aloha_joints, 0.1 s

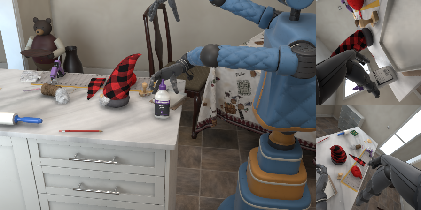R joints 110 20 -70 79 68 -98 55, 590 -92 1271, 0 0 -100, 100 0 0, 96, tips 17 -13 122, 29 106 124, 6 107 125, -18 107 121. L joints 95 -3 -114 77 41 -115 51, 562 113 1012, 1 93 -38, -100 1 0, 87, tips 17 6 123, 28 -95 127, 6 -100 125, -17 -98 121. Torso joints 385. Camera 414 1531 1715, 11 -87 -48, -99 -13 1
[1.651, -0.055, -1.990, 1.343, 0.711, -2.016, 0.899, 0.90, 0.017, 0.006, 0.123, 0.028, -0.095, 0.127, 0.006, -0.100, 0.125, -0.017, -0.098, 0.121, 1.925, 0.344, -1.216, 1.386, 1.187, -1.717, 0.952, 1.00, 0.017, -0.013, 0.122, 0.029, 0.106, 0.124, 0.006, 0.107, 0.125, -0.018, 0.107, 0.121, 0.385]

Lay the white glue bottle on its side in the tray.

[1.636, 0.020, -2.007, 1.407, 0.686, -2.008, 0.926, 0.87, 0.017, 0.005, 0.124, 0.029, -0.098, 0.125, 0.006, -0.097, 0.125, -0.017, -0.097, 0.121, 1.925, 0.343, -1.216, 1.386, 1.187, -1.718, 0.953, 1.00, 0.017, -0.013, 0.122, 0.029, 0.106, 0.124, 0.006, 0.107, 0.125, -0.018, 0.107, 0.121, 0.385]
